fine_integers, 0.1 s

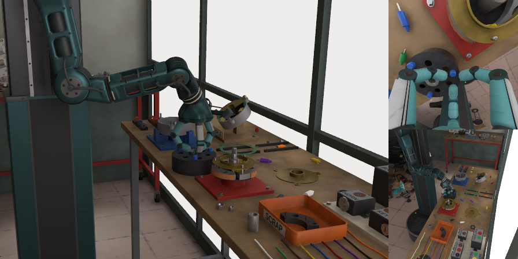R 151 362 65, 1 0 -100, 33 -94 1, 26, tips 0 -22 137, 18 11 137, -18 11 137. Base. Camera 1342 -159 480, -89 38 -26, 39 92 2
15072,36153,6538,30928,5246,88,2603,0,-2157,13653,1831,1057,13677,-1838,1061,13657,0,0,0

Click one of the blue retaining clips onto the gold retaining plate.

15064,36174,5029,31039,5266,40,2633,0,-2152,13660,1838,1103,13693,-1844,1107,13673,-8,0,-5
